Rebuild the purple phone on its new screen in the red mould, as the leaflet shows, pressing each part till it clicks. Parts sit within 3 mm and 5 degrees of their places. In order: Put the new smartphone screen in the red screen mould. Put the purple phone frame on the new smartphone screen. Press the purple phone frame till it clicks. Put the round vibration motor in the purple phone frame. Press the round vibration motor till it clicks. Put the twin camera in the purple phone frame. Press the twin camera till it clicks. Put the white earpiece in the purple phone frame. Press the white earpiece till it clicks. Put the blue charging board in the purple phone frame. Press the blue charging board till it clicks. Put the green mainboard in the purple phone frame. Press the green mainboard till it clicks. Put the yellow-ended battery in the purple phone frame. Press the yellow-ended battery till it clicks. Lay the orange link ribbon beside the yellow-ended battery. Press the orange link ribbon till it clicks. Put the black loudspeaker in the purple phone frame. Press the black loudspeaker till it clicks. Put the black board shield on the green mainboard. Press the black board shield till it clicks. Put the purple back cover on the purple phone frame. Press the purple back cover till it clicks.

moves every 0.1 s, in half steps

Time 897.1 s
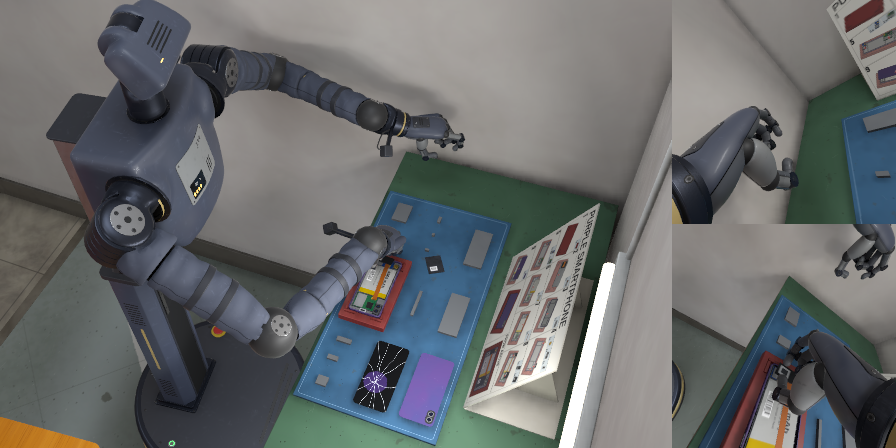C551 R509875531496600501541500591007t518531607i518562608m507544563r489543556l478542551e457813444 L552848589545589504411545501023t516480606i517427608m507457574r490460566l479461559e446822639

R498506498502484502500
R497506496500486500500
R498506498500492500500
R500508500
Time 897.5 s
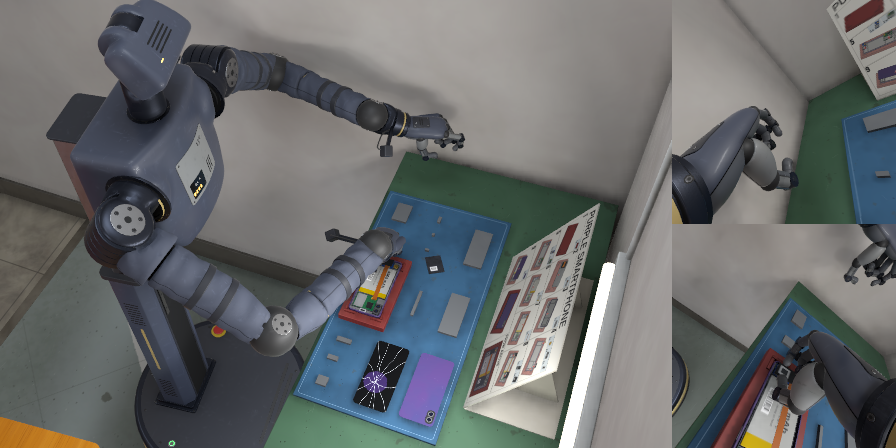C551 R508877530495600502532500595007t518531607i518562608m507544563r489543556l478542551e457814445 L552848589545589504411545501023t516480606i517427608m507457574r490460566l479461559e446822639

R500506500
Rt501505497i501496498
Rt500502499i500498499
Rt500499500i500501500
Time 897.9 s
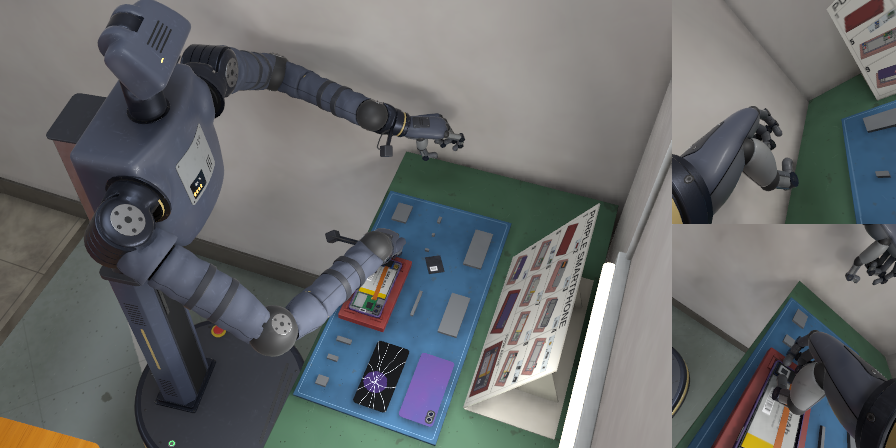C551 R508878530495600502532500595007t518531607i518562608m507544563r489543556l478542551e457814445 L552848589545589504411545501023t516480606i517427608m507457574r490460566l479461559e446822639

Rt500497500i500502500
Rt500497500i500503500
Rm500499503r500498502l501499502
R500498500m500500506r500499504l500499503
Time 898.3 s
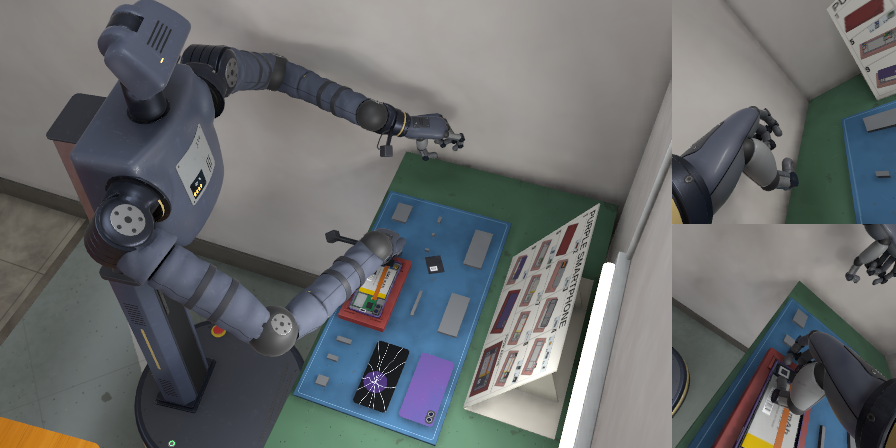C551 R508878530495600502532500595011t518528607i518565608m507544564r490543556l478542551e457814445 L552848589545589504411545501023t516480606i517427608m507457574r490460566l479461559e446822639

R500490500m500500506r500498507l501498506
R500484500t500505500i500496500m499500508r500498508l501498507e507486495
R506486497499498496500i500495500
R511490494497498494500i500495500
